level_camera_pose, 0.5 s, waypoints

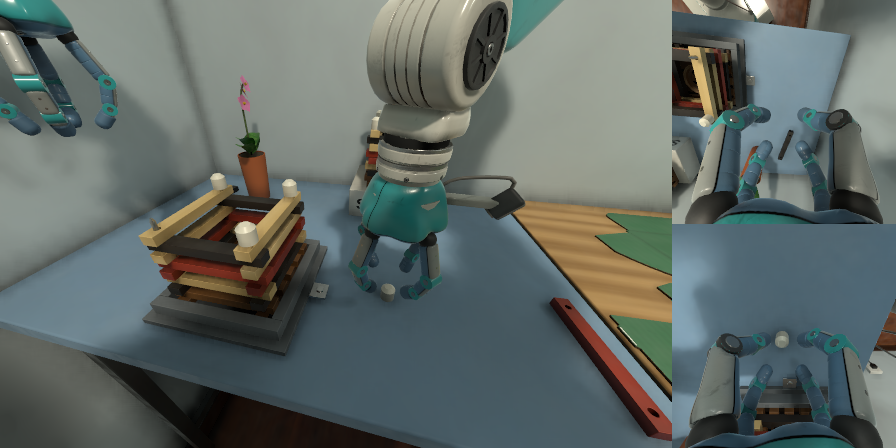R 65 199 197, -1 100 1, -84 0 -54, 43, tips 0 -28 123, 28 0 123, 0 28 123, -28 0 123. L -304 39 275, 0 100 0, -78 0 -62, 44, tips 0 29 124, 28 0 123, 0 -28 123, -28 0 123. Base. Head -27 33. Camera 245, 0 54 84, 100 0 0
R516550299499600501416500446043t500500500i500500500m500500500r500500500 L424510319500600500422500438044t500500500i500500500m500500500r500500500 B500500500 E500500

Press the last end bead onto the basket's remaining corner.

R518557300499600501416500446000t500516500i486500500m500484500r516500500
